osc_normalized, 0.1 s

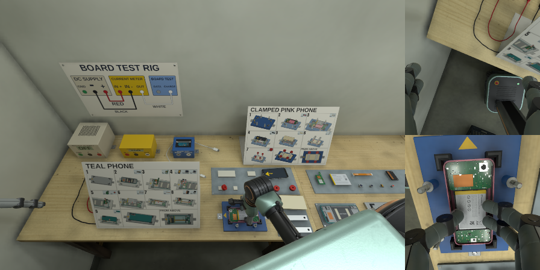R 316 -284 30, 0 0 -100, 94 -34 1, 24, tips 0 -20 145, 12 21 146, -12 21 146. L 466 408 309, 17 0 -98, 0 -100 0, 126, tips 0 75 145, 12 -74 147, -12 -74 147. Base. Head -20 49. Camera 126 -25 833, 61 -22 -76, -34 -94 0

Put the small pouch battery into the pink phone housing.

[0.000, 0.000, 0.000, 0.000, 0.000, 0.000, 0.54, 0.000, -0.006, 0.002, 0.000, 0.000, 0.000, 0.000, 0.000, 0.000, 0.000, 0.000, 0.000, 0.000, 0.000, 0.000, -1.00, 0.000, 0.000, 0.000, 0.000, 0.000, 0.000, 0.000, 0.000, 0.000, 0.000, 0.000, 0.000, 0.000, 0.000]
